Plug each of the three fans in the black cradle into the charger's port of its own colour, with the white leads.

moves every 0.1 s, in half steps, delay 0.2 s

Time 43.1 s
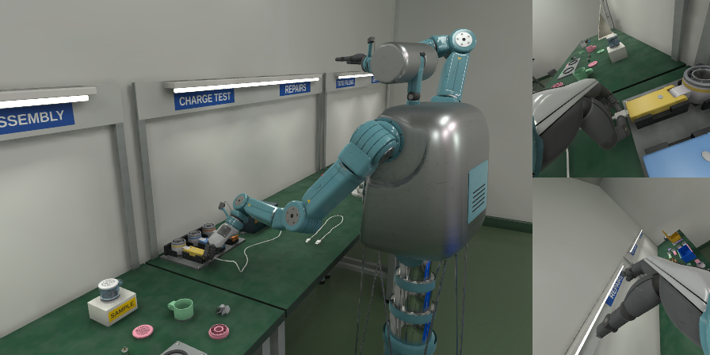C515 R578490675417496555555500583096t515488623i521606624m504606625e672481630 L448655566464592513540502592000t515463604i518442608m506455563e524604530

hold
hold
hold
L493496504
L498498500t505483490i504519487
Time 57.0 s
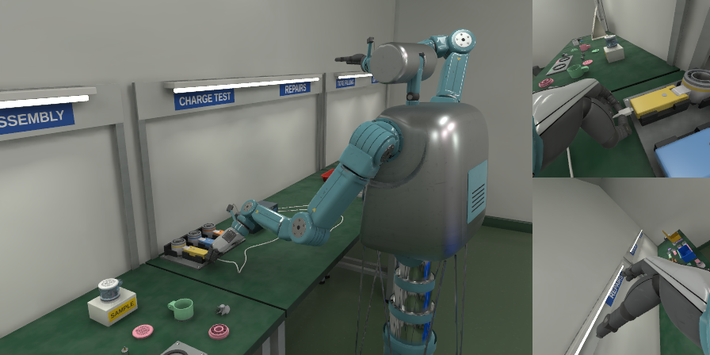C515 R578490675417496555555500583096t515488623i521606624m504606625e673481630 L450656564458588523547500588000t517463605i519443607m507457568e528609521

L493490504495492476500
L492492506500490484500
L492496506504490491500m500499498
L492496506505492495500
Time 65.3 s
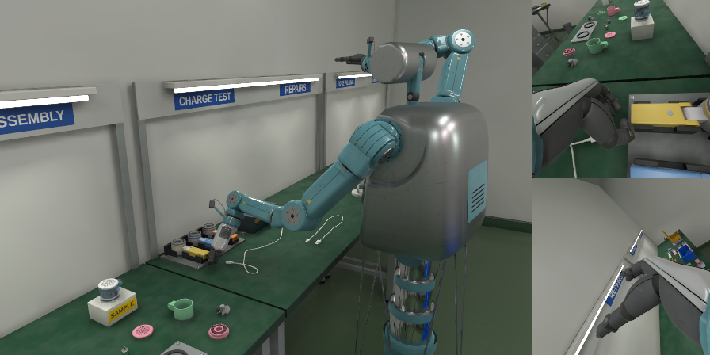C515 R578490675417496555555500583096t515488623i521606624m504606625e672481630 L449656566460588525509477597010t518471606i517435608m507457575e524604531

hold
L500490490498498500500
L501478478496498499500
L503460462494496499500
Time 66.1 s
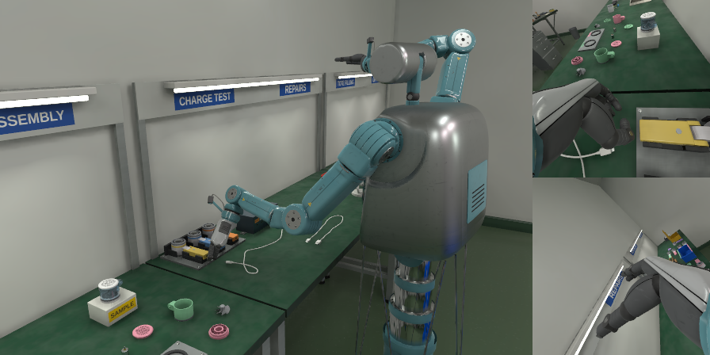C515 R578490675417496555555500583096t515488623i521606624m504606625e672481630 L449646556460590519505481598010t518471606i517435608m507457575e524605524

L504454423489492495500
L504470415489492495500
L505482409489492495500e516514467
L506488407491492496500e527520480
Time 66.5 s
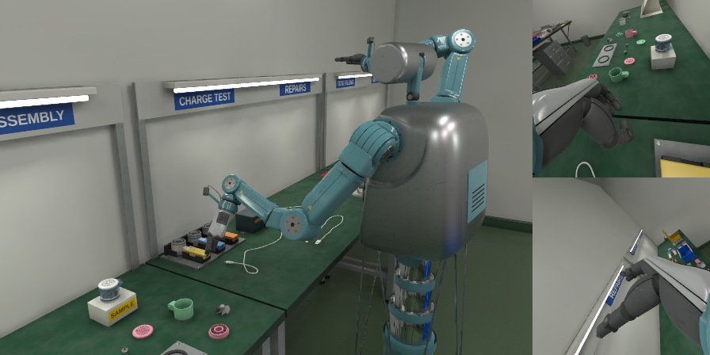C515 R578490675417496555555500583096t515488623i521606624m504606625e673481630 L450635540462592510499488599010t517471606i517435608m507457575e522606514

L508492407491492496500e525520481
L505492409488492497500e519514474
L503492417490494498500e513508472
L503494437492496498500e512506484
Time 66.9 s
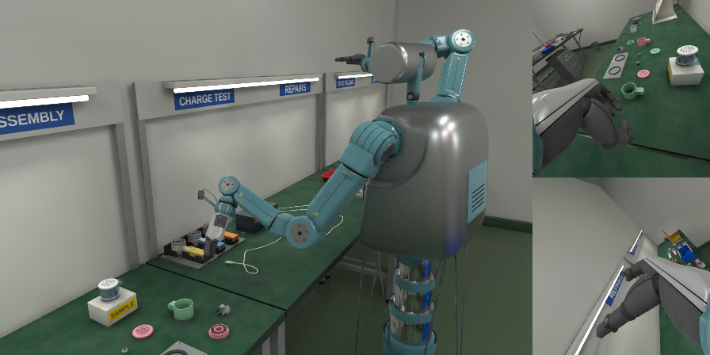C515 R578490675417496555555500583096t515488623i521606624m504606625e673481630 L451633520464593502493495600010t517471606i517435608m507457575e527610509

L502496457494496499500e511506498
L501498480e505504503
hold
hold
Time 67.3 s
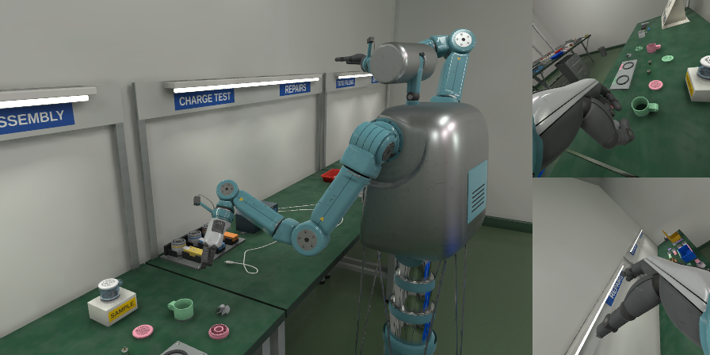C515 R578490675417496555555500583096t515488623i521606624m504606625e673481630 L452631507466594497490500599010t517471606i517435608m507457575e529611507

hold
B501496499
B503486495
B506472490
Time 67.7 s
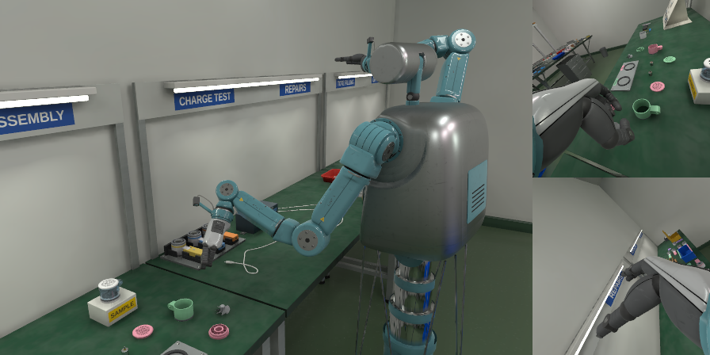C515 R578490675417496555555500583096t515488623i521606624m504606625e673481630 L452631507466594496490500599010t517471606i517435608m507457575e529611508

B509460486
L505496505 B511450483
B512445481
B513445480
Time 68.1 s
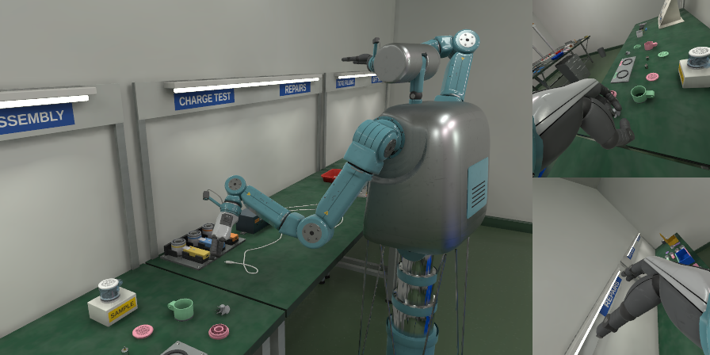C515 R592490692419496559559500581096t515488623i521606624m504606625e685481642 L459631529465594498494500600010t517471606i517435608m507457575e536611526

B512449481
B510456484
B507467488
B504480493
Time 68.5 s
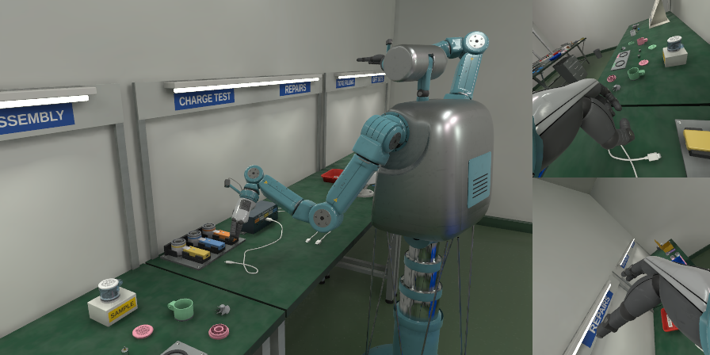C515 R613490714423496563563501578096t515488623i521606624m504606625e702481659 L471631559465594499500500600010t517471606i517435608m507457575e547611551

hold
hold
hold
hold
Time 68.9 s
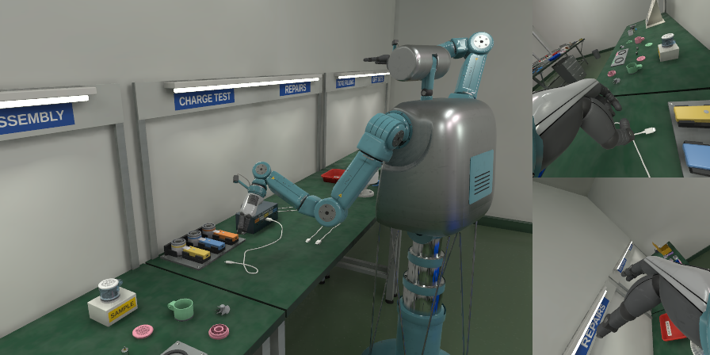C515 R617490718423496564564500577096t515488623i521606624m504606625e706481662 L473631565465594500501500600010t517471606i517435608m507457575e550611557

hold
hold
hold
hold
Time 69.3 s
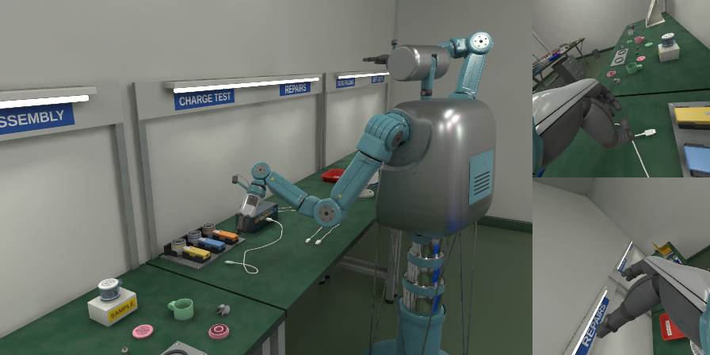C515 R617490718423496564564500577096t515488623i521606624m504606625e706481662 L473631565465594500501500600010t517471606i517435608m507457575e550611556

hold
hold
L500512500
L498526500e514508511
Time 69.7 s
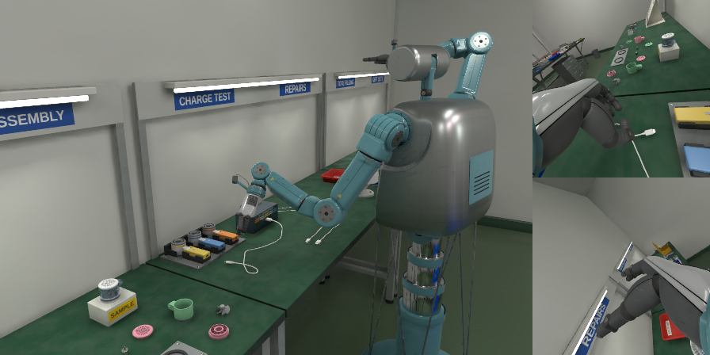C515 R617490718423496564564500577096t515488623i521606624m504606625e706481662 L473631565465594500501500600010t517471606i517435608m507457575e550611556

L499546498e523512518
L499562498
L499568498
L496564499
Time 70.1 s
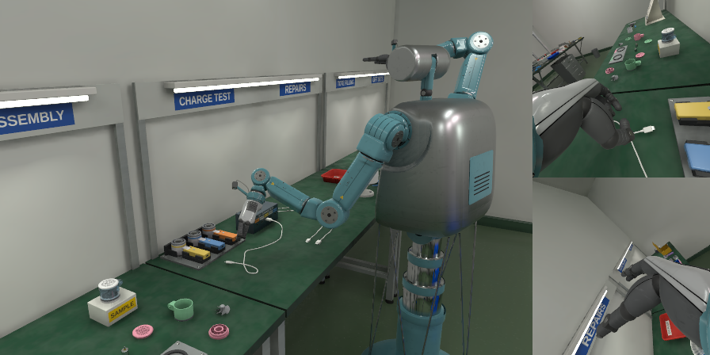C515 R617490718423496564564500577096t515488623i521606624m504606625e706481662 L473640565465594500501500600010t518471606i517435608m507457575e553613559

L498548500
L498530500
L500514500
hold
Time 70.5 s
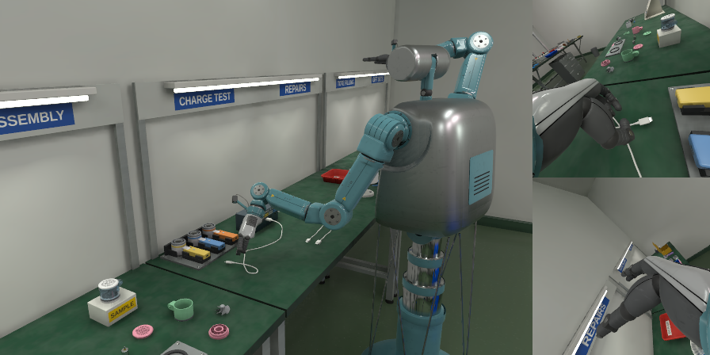C515 R617490718423496564564500577096t515488623i521606624m504606625e706481662 L472651564465594500501500600010t517471606i517435608m507457575e555614559

hold
hold
L496506499500506498500
L490512500500512498500
L479520501500518500500
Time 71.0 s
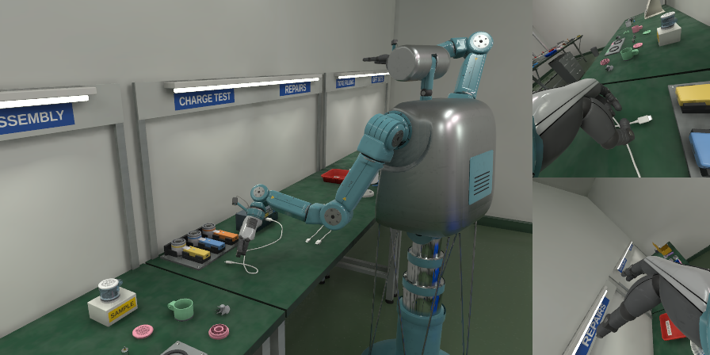C515 R617490718423496564564500577096t515488623i521606624m504606625e706481662 L472651565465594500501500600010t517471606i517435608m507457575e555614559

L473526502500524500500
L475530500500526500500
L479530501500522500500
L487526501500514500500
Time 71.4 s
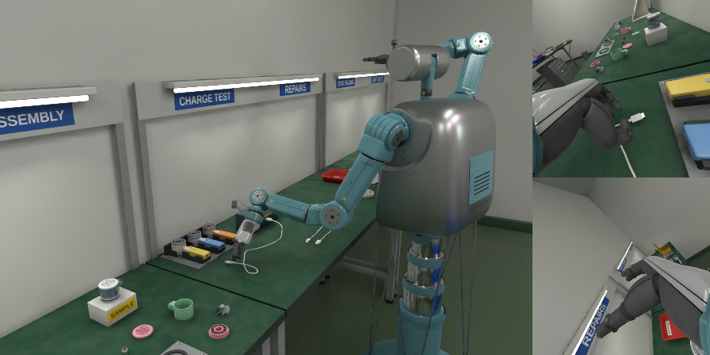C515 R617490718423496564564500577096t515488623i521606624m504606625e706481662 L468656565467594505516500599010t517471606i517435608m507457575e554613556

L494522501
L498518500
L500510502
hold
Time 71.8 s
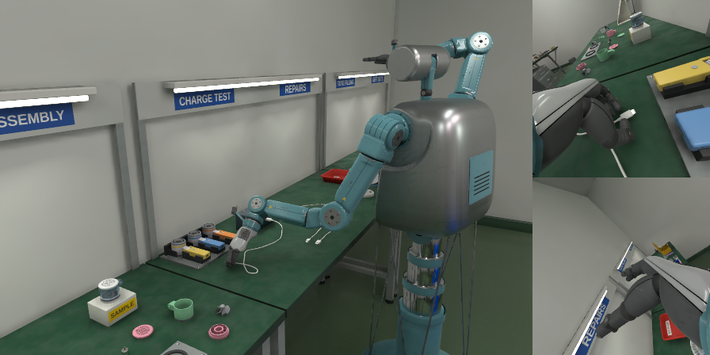C515 R617490718423496564564500577096t515488623i521606624m504606625e706481662 L466662565467594508524500597010t517471606i517435608m507457575e554613555

L500504500
Lt500498501i500503500
Lt500496501i500505500
hold
L500506500500500500500i501505500
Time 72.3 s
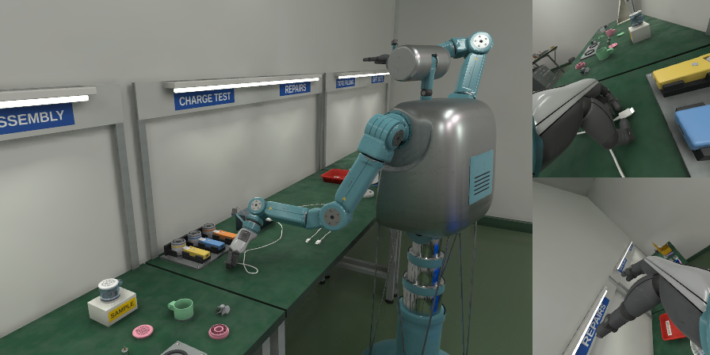C515 R617490718423496564564500577096t515488623i521606624m504606625e706481662 L465662565467594508524500597009t517470606i518436608m507457575e554613555

Lt500497500i501505500
Li501505500
Lt500500499i500502499m500500499
Lt500496498i500504497m500500497
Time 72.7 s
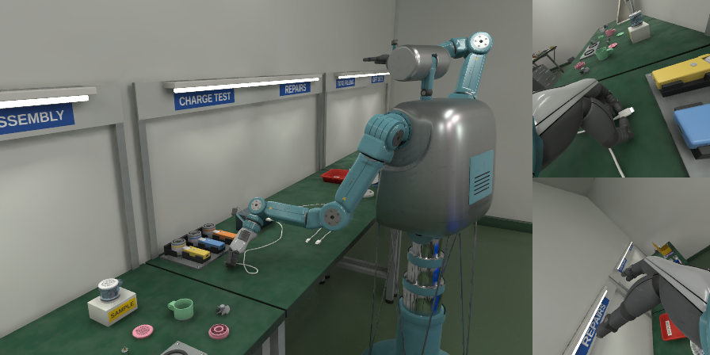C515 R617490718423496564564500577096t515488623i521606624m504606625e706481662 L465662565467594508524500597003t518467606i519441608m507457575e554613555

Lt500493496i501506495
Li501506497m500500497
Lt500492497i501508497m500500497
Lm500500497
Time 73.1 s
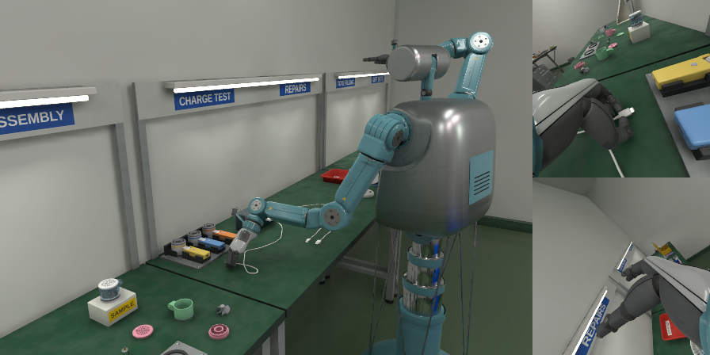C515 R617490718423496564564500577096t515488623i521606624m504606625e706481662 L465662565467594508524500597001t518466605i519442607m507457572e554613555

Lt501493498m500500497
Lm500500497
L502502499
L502498499m500500497
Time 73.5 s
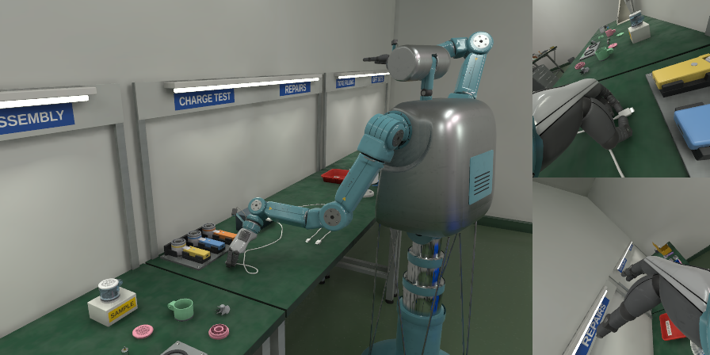C515 R617490718423496564564500577096t515488623i521606624m504606625e706481662 L465662565467594508524500597001t518466606i518443607m507457568e554613555

L500488498
L501474496500504500500t500494497i501506496m500500497
L494466490500510500500t500497498i501504498m500499498
L485466486498518500500t500498499i501503499
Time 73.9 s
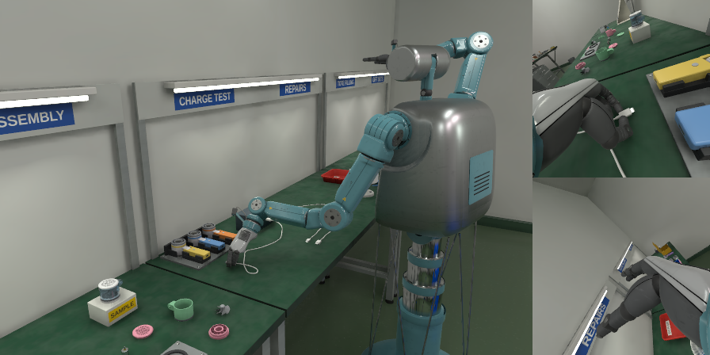C515 R617490718423496564564500577096t515488623i521606624m504606625e706481662 L465660565467594508525500597001t518466606i518443608m507457565e555614555

L471474485496526501500i501503498
L461488485496530501500e483488461
L461500485498528501500
L470504489500520502500i500504498
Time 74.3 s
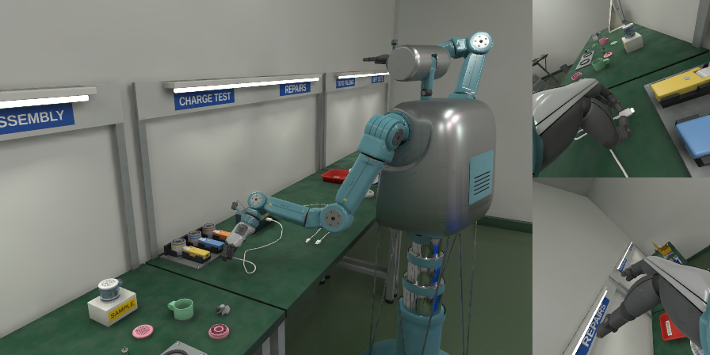C515 R617490718423496564564500577096t515488623i521606624m504606625e706481662 L461654562468594511539502592002t518466606i519442608m507456563e552612548

L483506494500512502500
hold
hold
L500500500
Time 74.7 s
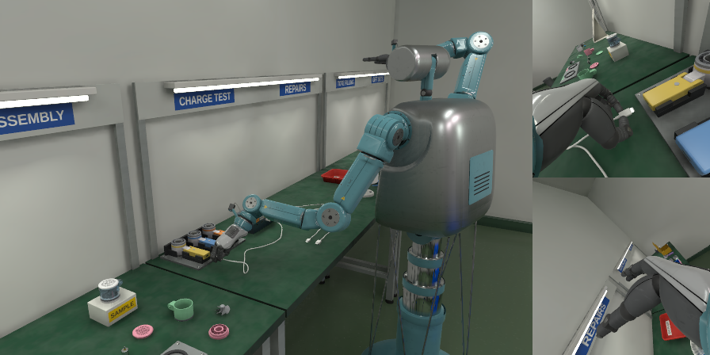C515 R617490718423496564564500577096t515488623i521606624m504606625e706481662 L456655560469594514550503586002t518466606i518442608m507456563e551611545

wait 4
L498502500
hold
hold
hold
L493498504500498500500
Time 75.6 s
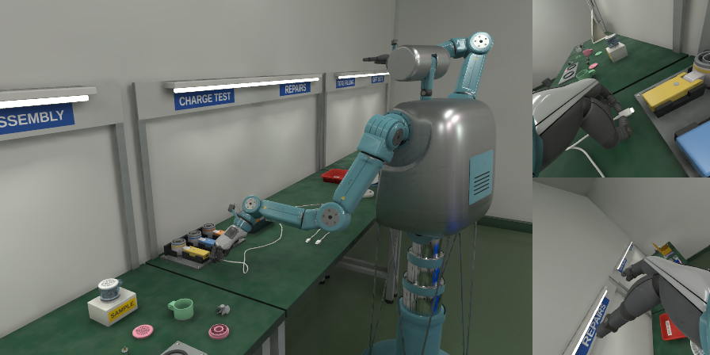C515 R617490718423496564564500577096t515488623i521606624m504606625e706481662 L456655560469594514550503586002t518466606i518442608m507456563e551611545

L485498511502498499500
L480498516502498499500
L480500516
L483500510500498500500
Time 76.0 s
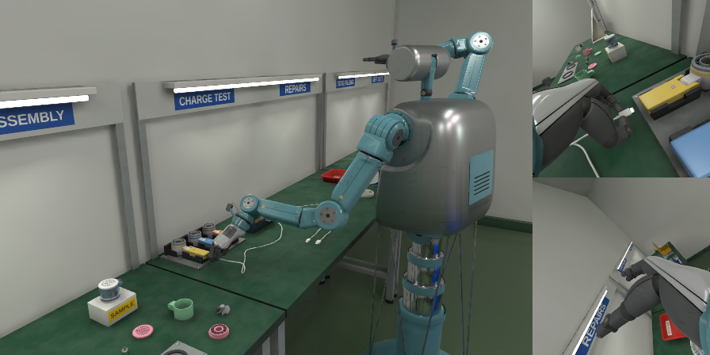C515 R617490718423496564564500577096t515488623i521606624m504606625e706481662 L453655562469594515549502587002t518466606i518442608m507456563e548609548

L488500507
L493500504
L495500503
Lt500497499i501504499
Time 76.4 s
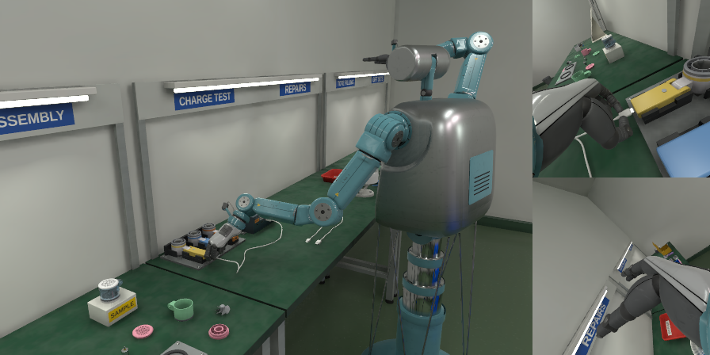C515 R617490718423496564564500577096t515488623i521606624m504606625e706481662 L450655564470594515549502587002t518466606i518443608m507456563e545608551

L498498501t500496498i501505498
Lt501495498
Lt501494497i501506497
L498500501
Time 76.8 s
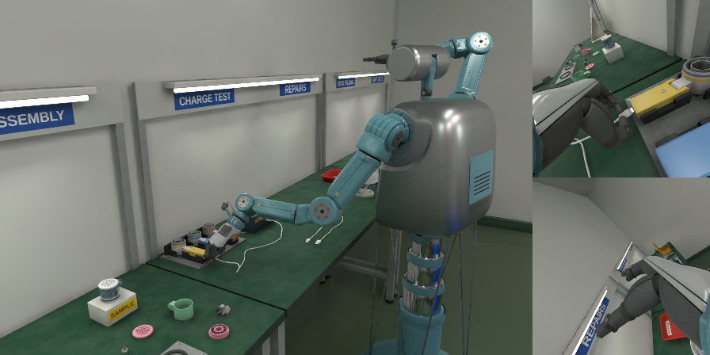C515 R617490718423496564564500577096t515488623i521606624m504606625e706481662 L450655564469594515549502587002t517466606i519443608m507456563e545608551

Lt501493497
Li501507496
Lt501492496m500500502
Lt502491496i502508496m500500503
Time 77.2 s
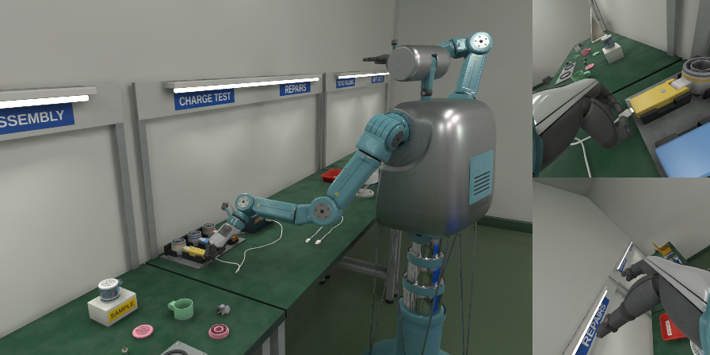C515 R617490718423496564564500577096t515488623i521606624m504606625e706481662 L450655564469594515549502587001t517466606i518443608m507456563e545608551

Lt502491495i502509495m500500503
L495498503500498500500t502490495m500500503
L492498506500496498500i501510494
L490496508
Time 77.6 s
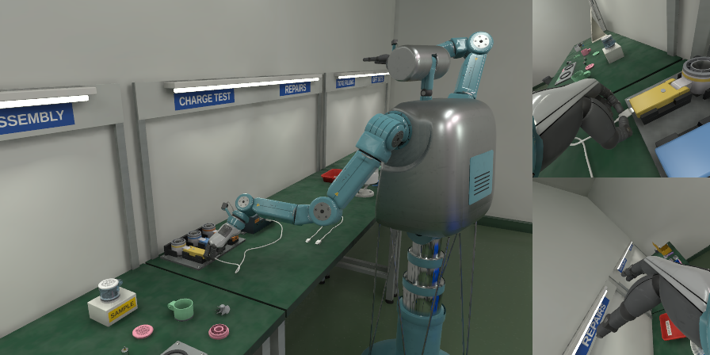C515 R617490718423496564564500577096t515488623i521606624m504606625e706481662 L450655564470594515548502588001t518466606i519443608m507456567e545608551

L490496508498498500500t502489494i502511494
L488496507498498500500
Lt504487493i503512493
hold
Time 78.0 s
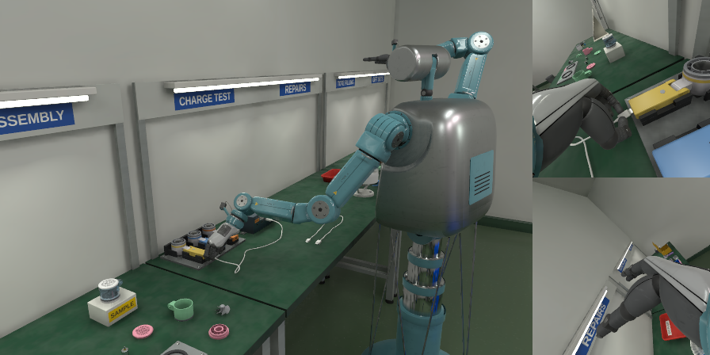C515 R617490718423496564564500577096t515488623i521606624m504606625e706481662 L449655565471595513546502589001t516466606i518443608m507456568e543606553

hold
L490496506497500495500t505486492i503513492m500500499
L490496508496500491500
L490496508505500503500t505485491i503514491
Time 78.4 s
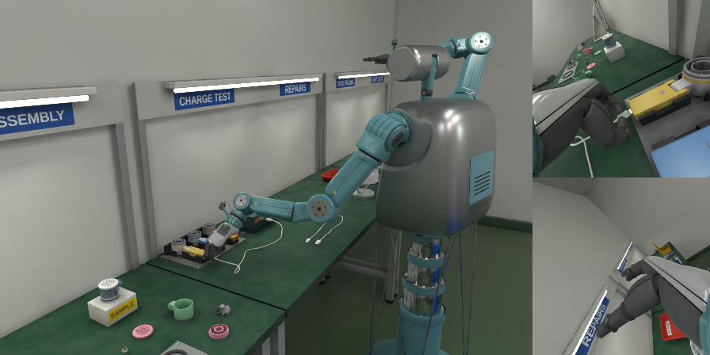C515 R617490718423496564564500577096t515488623i521606624m504606625e706481662 L449655565472595512546502589001t515466606i518443608m507456568e542606554

L490498506513500515500
L488498505505500503500t505484490i503515490
L488494507495500488500
L488494507500500498500t505482489i503516489m500500499
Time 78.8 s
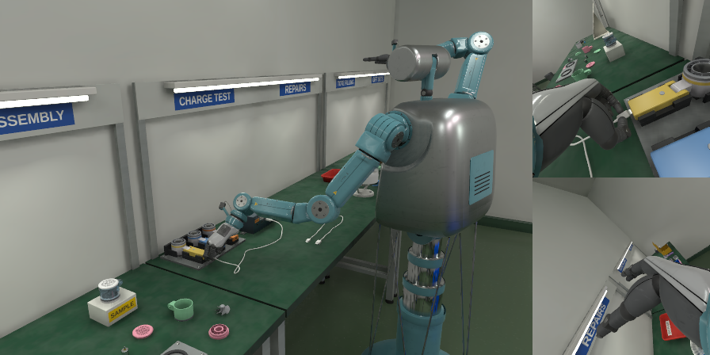C515 R617490717423496564564500577096t515488623i521606624m504606625e706481662 L449655565471594515546500589001t515466606i519443608m507456567e543606553

L490496508509502512500
L490496508506502508500
L488494507499500494500t507481488i503517488m500500499
L488494507496500491500
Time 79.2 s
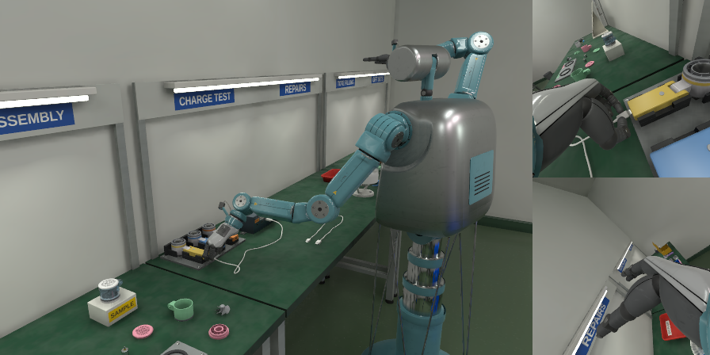C515 R617490717423496564564500577096t515488623i521606624m504606625e706481662 L449655565470594517546499589001t515466606i519443608m507456566e543607553

Lt507480487i504518487
hold
Lt507479486i504519487m500500499
hold
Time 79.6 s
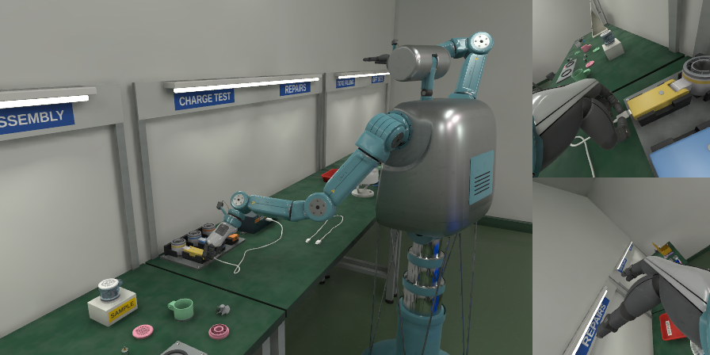C515 R617490718423496564564500577096t515488623i521606624m504606625e706481662 L449655565474596515546498589001t515466606i518443608m507456565e541605554

L490496506t508479486
L495496503t508482489i504516490m500499499
L502496500t507484490i503514491m500499498
L510496494t507486492i503512493
L519498488t505487493i502511494
